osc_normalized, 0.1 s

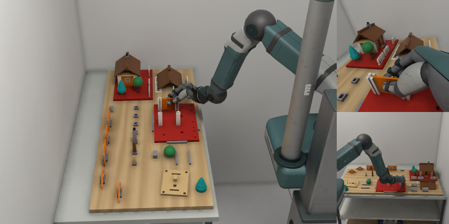R 504 498 72, 2 80 -60, 100 -2 1, 3, tips 16 37 125, 24 55 126, 7 56 125. Base. Camera -996 527 1118, 81 -1 -59, -2 -100 -1

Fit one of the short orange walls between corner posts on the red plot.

[0.000, 0.001, 0.023, 0.000, 0.000, 0.000, 0.67, 0.000, -0.018, 0.004, -0.001, 0.023, 0.004, 0.000, 0.018, 0.004, 0.000, 0.000, 0.000]
